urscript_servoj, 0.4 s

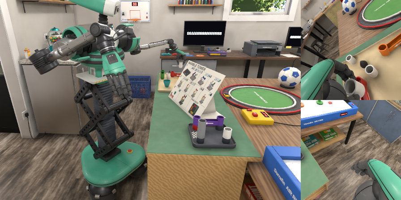R joints 78 63 -48 92 -110 91 -123, 560 -349 1074, -8 33 -94, 85 -47 -24, 96, tips 15 -12 123, 21 106 124, 4 106 125, -13 107 122, -28 104 102. L joints 132 136 -102 84 68 -63 -9, 152 781 906, 0 1 -100, -71 -70 0, 27, tips 15 -25 124, 24 -67 126, 6 -67 125, -10 -41 58, -22 -41 52. Torso joints 256. Base. Camera 1128 -898 1338, -57 72 -38, 78 62 0
servoj([1.3533, 1.0977, -0.8410, 1.6021, -1.9195, 1.5810, -2.1466]) # right
rq_move(0) # right
set_thumb([0.015, -0.012, 0.123]) # right
set_index([0.021, 0.106, 0.124]) # right
set_middle([0.004, 0.106, 0.125]) # right
set_ring([-0.013, 0.107, 0.122]) # right
set_little([-0.028, 0.104, 0.102]) # right
servoj([2.3042, 2.3822, -1.7862, 1.4617, 1.1862, -1.0967, -0.1516]) # left
rq_move(184) # left
set_thumb([0.015, -0.025, 0.124]) # left
set_index([0.024, -0.067, 0.126]) # left
set_middle([0.006, -0.067, 0.125]) # left
set_ring([-0.010, -0.041, 0.058]) # left
set_little([-0.022, -0.041, 0.052]) # left
set_torso([0.256])
set_base([0.000, 0.000, 0.0000])

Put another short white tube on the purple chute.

servoj([1.3542, 1.0970, -0.8406, 1.6012, -1.9193, 1.5814, -2.1471]) # right
servoj([2.2648, 2.3939, -1.7303, 1.8189, 1.1643, -1.2612, 0.0631]) # left
rq_move(224) # left
set_thumb([0.018, -0.055, 0.113]) # left
set_index([0.022, -0.050, 0.120]) # left
set_middle([0.005, -0.053, 0.119]) # left
set_ring([-0.011, -0.043, 0.055]) # left
set_little([-0.022, -0.042, 0.051]) # left
set_base([0.000, 0.000, 0.0001])
